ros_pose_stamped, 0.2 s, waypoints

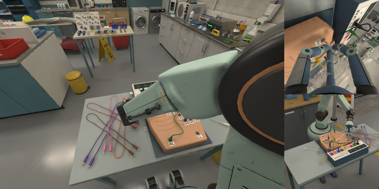R 424 58 113, 58 -52 -63, 54 -33 77, 10, tips 0 -18 146, 13 3 147, -8 -1 144. Base. Head -13 46. Camera 56 192 587, 68 -16 -72, -22 -97 0
pose: {position: {x: 0.4236, y: 0.0582, z: 0.1134}, orientation: {x: 0.802, y: 0.413, z: 0.156, w: 0.402}}
gripper: {position: 0.0103}
thumb: {thumb_x: 0.0000, thumb_y: -0.0182, thumb_z: 0.1463}
index: {index_x: 0.0128, index_y: 0.0032, index_z: 0.1469}
middle: {middle_x: -0.0078, middle_y: -0.0014, middle_z: 0.1436}
base: {forward: 0.0000, left: 0.0000, turn_left: 0.000}
head: {pan: -0.225, tilt: 0.799}

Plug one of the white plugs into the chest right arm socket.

pose: {position: {x: 0.4247, y: 0.0539, z: 0.1103}, orientation: {x: 0.802, y: 0.413, z: 0.156, w: 0.402}}
gripper: {position: 0.0079}
thumb: {thumb_x: 0.0000, thumb_y: -0.0181, thumb_z: 0.1463}
index: {index_x: -0.0068, index_y: -0.0026, index_z: 0.1364}
middle: {middle_x: 0.0088, middle_y: -0.0010, middle_z: 0.1355}
base: {forward: -0.0001, left: 0.0000, turn_left: 0.000}
head: {pan: -0.223, tilt: 0.799}
